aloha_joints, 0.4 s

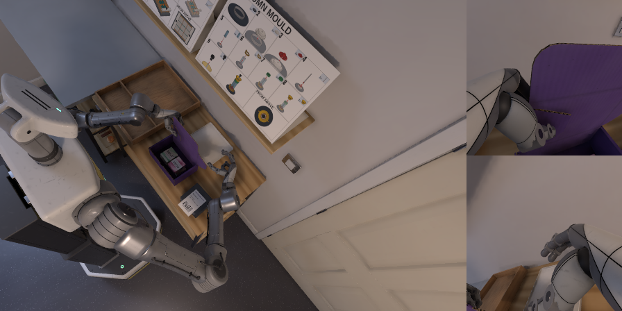R joints 25 56 -63 95 24 17 107, 592 -160 167, -5 96 -26, 100 5 0, 75, tips 11 5 134, 25 97 135, 7 97 135, -11 43 71. L joints 7 23 -30 123 27 -61 55, 527 58 163, -3 -67 -74, -100 5 0, 2, tips 16 -33 133, 25 -51 135, 7 -51 133, -11 -47 60. Torso joints 916. Base. Camera 127 -466 1400, 39 20 -90, 75 -64 19
[0.118, 0.393, -0.525, 2.153, 0.463, -1.070, 0.962, 0.02, 0.016, -0.033, 0.133, 0.025, -0.051, 0.135, 0.007, -0.051, 0.133, -0.011, -0.047, 0.060, 0.441, 0.973, -1.101, 1.664, 0.413, 0.300, 1.870, 0.72, 0.011, 0.005, 0.134, 0.025, 0.097, 0.135, 0.007, 0.097, 0.135, -0.011, 0.043, 0.071, 0.916, 0.000, 0.000, 0.000]

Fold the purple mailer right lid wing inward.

[0.113, 0.387, -0.532, 2.136, 0.453, -1.059, 0.954, 0.00, 0.021, -0.071, 0.116, 0.019, -0.032, 0.125, 0.005, -0.036, 0.124, -0.011, -0.047, 0.061, 0.333, 0.985, -1.047, 1.744, 0.395, 0.274, 1.818, 0.59, 0.012, 0.012, 0.134, 0.025, 0.087, 0.135, 0.007, 0.088, 0.135, -0.011, 0.043, 0.071, 0.916, 0.000, 0.000, 0.000]
